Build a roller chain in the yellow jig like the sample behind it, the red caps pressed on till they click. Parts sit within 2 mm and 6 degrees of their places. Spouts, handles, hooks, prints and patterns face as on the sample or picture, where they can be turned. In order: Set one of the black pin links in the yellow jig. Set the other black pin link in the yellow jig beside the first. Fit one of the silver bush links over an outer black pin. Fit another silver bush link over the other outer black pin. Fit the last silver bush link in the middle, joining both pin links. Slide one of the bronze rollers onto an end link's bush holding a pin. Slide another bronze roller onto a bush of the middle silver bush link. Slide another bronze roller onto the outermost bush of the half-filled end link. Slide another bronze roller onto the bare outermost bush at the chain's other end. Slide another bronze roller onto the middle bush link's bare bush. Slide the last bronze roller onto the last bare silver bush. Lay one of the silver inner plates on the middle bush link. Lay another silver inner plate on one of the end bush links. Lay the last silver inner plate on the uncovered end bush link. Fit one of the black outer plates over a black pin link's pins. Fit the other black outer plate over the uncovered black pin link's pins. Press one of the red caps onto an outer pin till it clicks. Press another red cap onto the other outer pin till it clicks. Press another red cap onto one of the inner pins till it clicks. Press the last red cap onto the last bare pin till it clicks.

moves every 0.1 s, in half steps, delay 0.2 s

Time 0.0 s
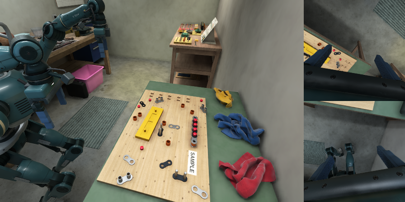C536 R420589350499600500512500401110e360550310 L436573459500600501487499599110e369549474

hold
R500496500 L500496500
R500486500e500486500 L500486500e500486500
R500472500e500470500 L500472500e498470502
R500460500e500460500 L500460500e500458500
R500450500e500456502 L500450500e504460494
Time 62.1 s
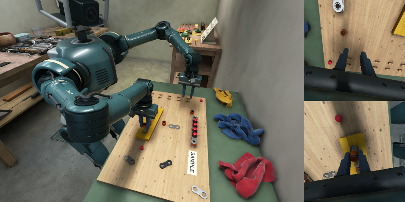C536 R491634382500600499406500534020e465558315 L549625431500600500406500534031e516551497

R500506500500500502500
R500508500
R500510500
R500512500
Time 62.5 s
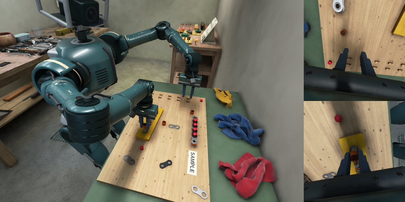C536 R491635382498600499406499534020e465559315 L549625431500600500406500534031e516551497

R500522500
R500528500
R500522500
R500512500
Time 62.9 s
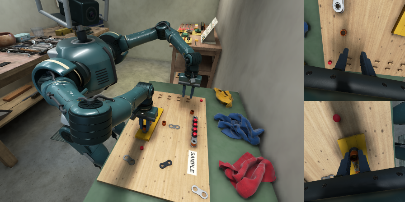C536 R491639382498600499406499534020e466562315 L549625431500600500406500534031e516551497

R500506500
hold
hold
R500500500500500500510
R500500500500500500506
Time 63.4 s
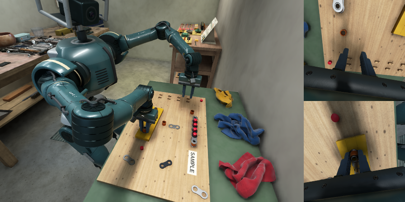C536 R491641382499600499406499534020e466562316 L549625431500600500406500534031e516551497

hold
hold
R500494500 L500502498
R500480500 L502504496
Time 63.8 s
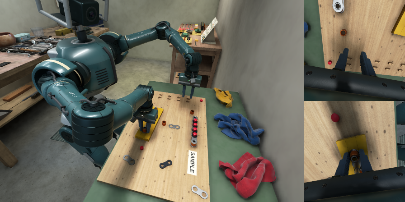C536 R491641382499600499406499534026e466562316 L549625431500600500406500534031e516551497

R498466496500492500500 L506508492
R495458488500478500500 L511512487
R489464475500466500500 L515518481
R482480457500462500500e454488466 L517524475
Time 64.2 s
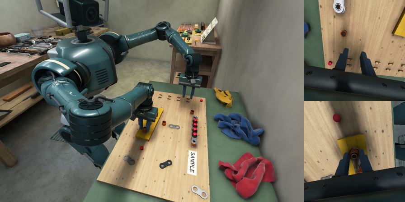C536 R491636382499600499405499530026e464560314 L550626430500600500406500534031e517552494

R477496443500464500509e442498459 L519526475
R475506439500464500500e438508459 L519526475
R475510439500462500500e434514460 L517526479
R475510439500462500500e430516462 L513524481500502500500
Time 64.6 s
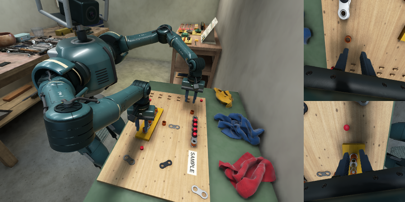C536 R487633372499600499400499504033e453559306 L554631425500600500406500534031e518556488

R473510439500464502500e430516468 L511522487
R475508441500464502500e428514470 L507520490
R477508445500462500500e433514478 L506516494
R479508451500462500500 L504514496
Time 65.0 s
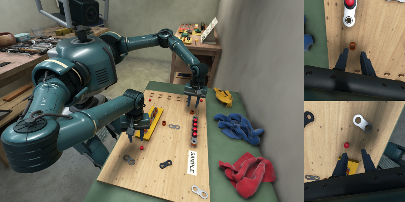C536 R481635359499600500403499477035e438562299 L557636422500600500406500535031e519559483

R482512459500462500500 L502514498
R486516467500464500500 L502512498
R491518474500464500500 L500510500
R493520482500462500500
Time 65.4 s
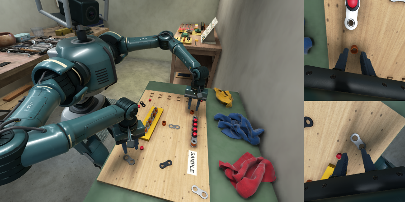C536 R477637350499600500413499451035e426566296 L557639421500600500406500535031e520561482

R497520490500462500500
R498518496500464500500
R500516498500472500500
R500514500
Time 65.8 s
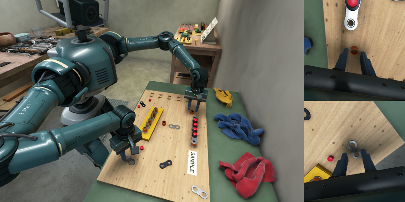C536 R476641346499600500430499429035e424568296 L557640421500600500406500535031e520562482

R500510500500496500500
hold
hold
R500500500
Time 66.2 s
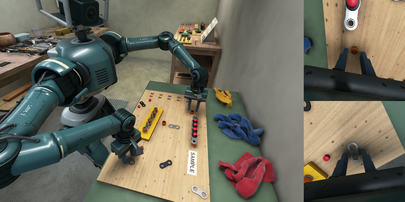C536 R476643346499600500437499422035e424568296 L557640421500600500406500535031e520561482

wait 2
L500504500
L500508500502498500500
L500516500
L500520500
L500524502
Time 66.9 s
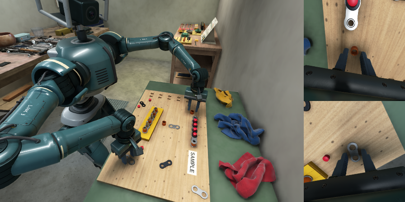C536 R476643346499600500437499422035e424568296 L557641421500600501406500534031e520562481

L500522502
L500516500
L500510500
hold
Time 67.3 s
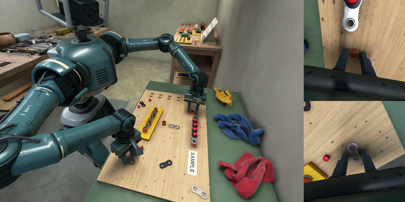C536 R476643346499600500437499422035e424568296 L557646421500600501406500534031e520565481

hold
L500502500500500502469
hold
L500502500
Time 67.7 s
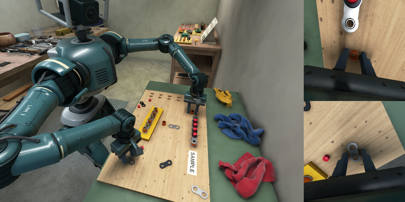C536 R476643346499600500437499422035e424568296 L557646421500600501406499534027e520565481

hold
L498500500
L496490500
L490476499
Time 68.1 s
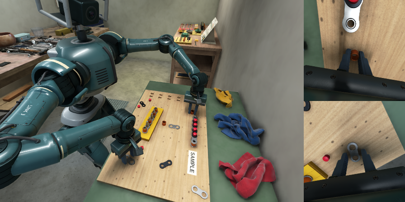C536 R476643346499600500437499422035e424568296 L557646421499600501406499534020e520565481

L467460490
L439454483
L419456476
L406462473e490454505
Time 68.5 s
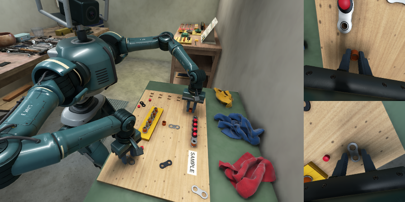C536 R476643346499600500437499422035e424568296 L550639419499600501406499534020e519560483

L402468471e488452497
L398470471e489460491
L398474471e489466487
Re500496500 L398476471500502500500
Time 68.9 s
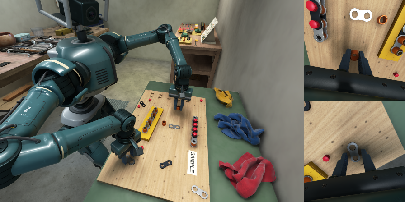C536 R476643346499600500437499422035e424568296 L530632413500600501406499534020e517550482

L404478473
L411484475
L427494480
L443502483
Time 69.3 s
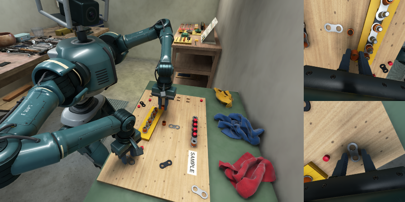C536 R476643346499600500437499422035e424568296 L510627408500600501406500535020e515544477

L461510488
L474514493
L486516497
L496512498
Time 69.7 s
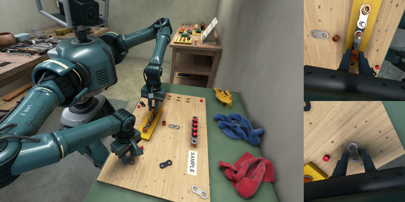C536 R476643346499600500437499422035e424568296 L500629405500600501406499535020e514544472

L500508500
L502504500
hold
hold
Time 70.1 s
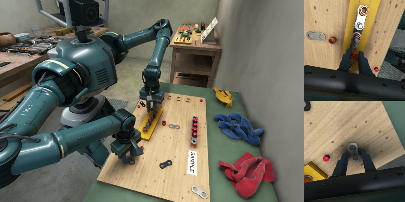C536 R476643346499600500437499422035e424568296 L500631405500600501406499535020e514545472

hold
L502502500
L502506500500498502500
L502514500
L500522500
L500520500
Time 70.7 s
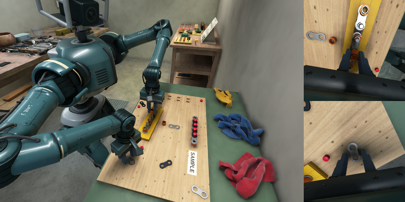C536 R476643346499600500437499422035e424568296 L500632405499600501406499534020e515546472

L500512500
L500510500
L500514500
L500522500
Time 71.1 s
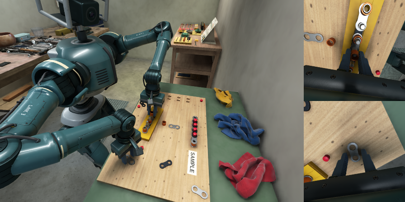C536 R476643346499600500437499422035e424568296 L500635405499600501406499534020e515547471

L500528500
L500522500
L500512500
hold
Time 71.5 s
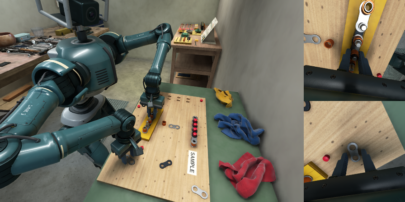C536 R476643346499600500437499422035e424568296 L500640405499600501406499534020e516550469

L500502500
hold
hold
L500500500500500500510
L500500500500500500506
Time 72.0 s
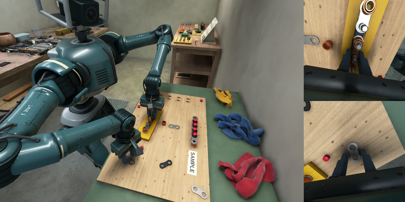C536 R476643346499600500437499422035e424568296 L500641405499600501406499534020e516550469

hold
hold
L500494500
L500480500
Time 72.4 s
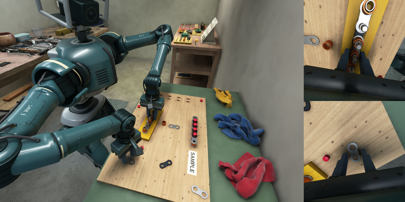C536 R476643346499600500437499422035e424568296 L500641405499600501406499534026e516550469

L502456500500496500500e492470508
L504430498500490500500
L522422491500482500500
L551436483500474500500
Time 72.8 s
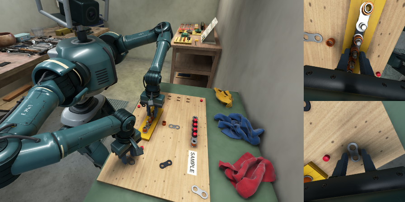C536 R476643346499600500437499422035e424568296 L500632405499600501405499531026e514545471

L567472478500470500506
L563522479500470500500
L545554484500470500500
L526560491500470498500
